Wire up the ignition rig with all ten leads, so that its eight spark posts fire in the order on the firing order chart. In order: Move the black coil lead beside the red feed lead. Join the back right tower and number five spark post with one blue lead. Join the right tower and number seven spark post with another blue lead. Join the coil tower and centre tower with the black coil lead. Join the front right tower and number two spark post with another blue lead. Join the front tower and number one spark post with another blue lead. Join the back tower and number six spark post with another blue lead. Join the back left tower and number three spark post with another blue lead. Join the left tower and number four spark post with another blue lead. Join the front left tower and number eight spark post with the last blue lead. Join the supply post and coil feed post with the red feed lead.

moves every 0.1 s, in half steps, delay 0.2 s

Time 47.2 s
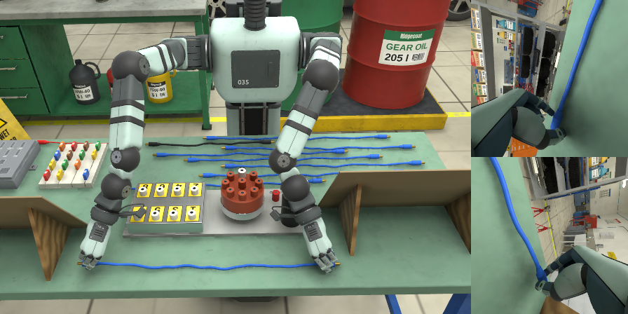C539 R404707407450587500501500400004t512527605i513549606m506538553r492536547e431618485 L550712408550586494500507600014t512480604i513442605m506464562r491466555e548624481

hold
hold
Lt500497500i500504500
Lt500497500i500504500
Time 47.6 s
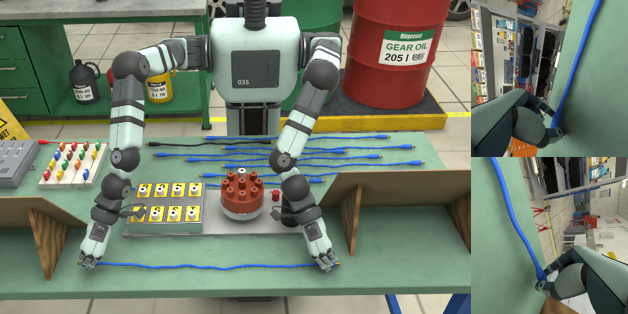C539 R404707406450587500501500400004t511527605i513549606m506538553r492536547e431618485 L550712408550586494500507600009t512477604i513445605m506464562r491466555e548624481

Li500504500
Lt501497500i501504500
Lt500497500i500503500
Lt501500500i500501500
